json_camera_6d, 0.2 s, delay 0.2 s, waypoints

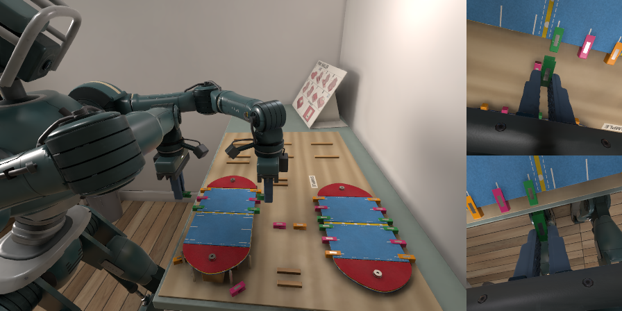R -142 98 690, 7 89 45, -15 46 -88, 11. L 89 100 653, 6 89 45, 15 -46 88, 11. Base. Camera 494, -7 -89 -45
{"right": {"position": [-0.142, 0.098, 0.690], "rotation": [0.987, 0.006, -0.161, -0.146, 0.456, -0.878], "gripper": 0.011}, "left": {"position": [0.089, 0.100, 0.653], "rotation": [-0.987, -0.009, 0.159, 0.146, -0.458, 0.877], "gripper": 0.011}, "base": [0.000, 0.000, 0.000]}

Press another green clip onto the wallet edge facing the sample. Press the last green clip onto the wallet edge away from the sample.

{"right": {"position": [-0.142, 0.099, 0.690], "rotation": [0.989, 0.002, -0.145, -0.131, 0.456, -0.880], "gripper": 0.000}, "left": {"position": [0.089, 0.100, 0.654], "rotation": [-0.987, -0.010, 0.159, 0.146, -0.458, 0.877], "gripper": 0.000}, "base": [0.000, -0.020, 0.000]}
